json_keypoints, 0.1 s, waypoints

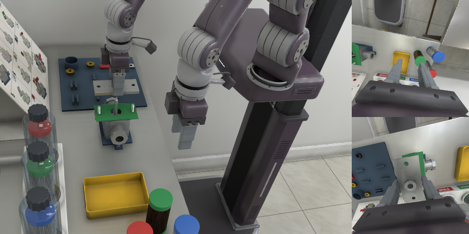R 454 52 1021, 1 -1 -100, -1 100 -1, 58. L 357 368 1111, -1 0 -100, -2 100 0, 43. Base. Camera 607 945 1698, -28 -71 -65, -96 25 14
{"right": {"points": [453.2, 52.6, 1140.7, 454.2, 12.9, 1021.0, 453.8, 90.7, 1020.4]}, "left": {"points": [357.7, 367.4, 1231.5, 356.6, 399.3, 1111.6, 357.6, 336.3, 1111.4]}, "base": [0.0, 0.0, 0.000]}

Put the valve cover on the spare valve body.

{"right": {"points": [453.9, 67.7, 1134.7, 454.2, 34.6, 1014.5, 454.1, 102.0, 1014.9]}, "left": {"points": [356.1, 367.0, 1231.9, 356.6, 398.1, 1111.8, 357.1, 335.1, 1112.0]}, "base": [0.4, 0.4, 0.001]}
